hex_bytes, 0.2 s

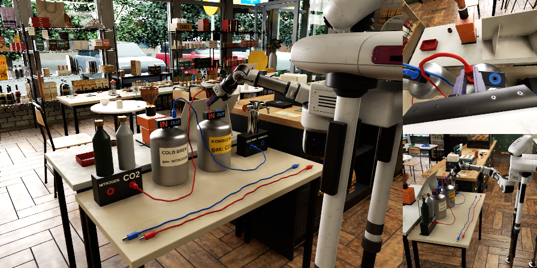R 39 273 1429, -59 64 50, 65 1 76, 16. Base. Camera 614, 0 29 96, 100 1 0

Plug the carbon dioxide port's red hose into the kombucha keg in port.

7978018578057F6806FFF800800800
